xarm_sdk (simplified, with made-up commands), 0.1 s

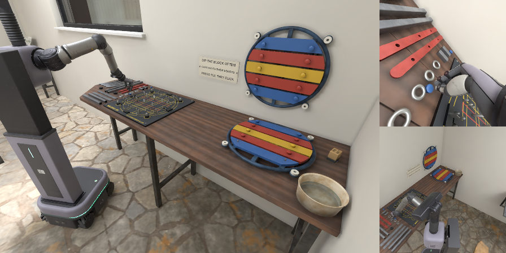R 561 -322 47, 0 0 -100, 83 -57 0, 0, tips 12 35 104, 20 41 105, 5 43 105, -8 34 52. Base. Camera -873 -1096 594, 85 14 -51, 17 -99 0
arm.set_servo_cartesian([561.3, -321.6, 46.8, -180.0, 0.0, 55.6])
arm.set_gripper_position(0)
arm.move_thumb(12.3, 35.5, 104.1)
arm.move_index(20.1, 41.4, 105.2)
arm.move_middle(5.4, 43.4, 104.8)
arm.move_ring(-8.5, 33.7, 52.3)
base.move(0.0, 0.0, 0.0)

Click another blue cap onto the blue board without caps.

arm.set_servo_cartesian([560.1, -321.4, 46.7, -180.0, 0.0, 55.6])
arm.move_thumb(13.2, 38.4, 103.4)
arm.move_index(19.6, 39.2, 104.1)
arm.move_middle(5.5, 42.0, 104.6)
arm.move_ring(-8.5, 34.7, 50.6)
base.move(0.0, -0.1, 0.0)
